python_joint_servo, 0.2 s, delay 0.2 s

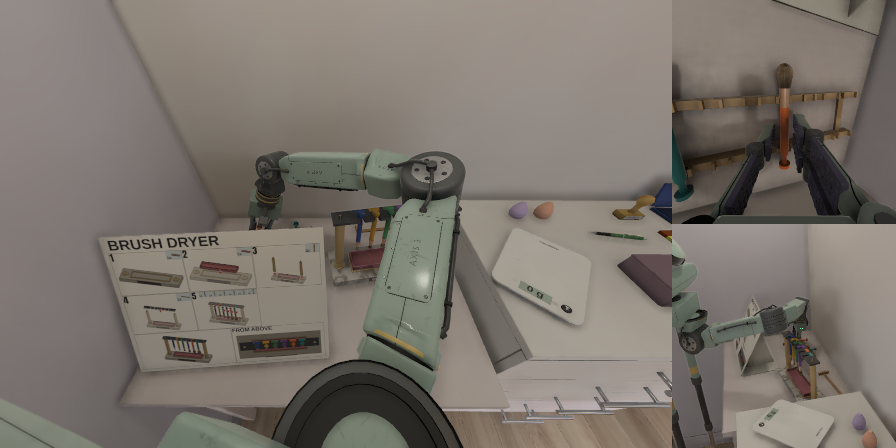R joints 13 105 -100 97 -62 60 -127, 620 386 49, -16 34 -93, -36 85 38, 22. Torso joints 612. Base. Camera 234 23 564, 68 20 -71, 28 -96 0
arm.servo_j([0.221, 1.841, -1.749, 1.694, -1.074, 1.055, -2.209])
arm.gripper.move(0.022)
torso.move(0.612)
base.move(0.000, 0.000, 0.000)

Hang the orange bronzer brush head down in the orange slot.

arm.servo_j([0.199, 1.820, -1.777, 1.698, -1.109, 1.020, -2.191])
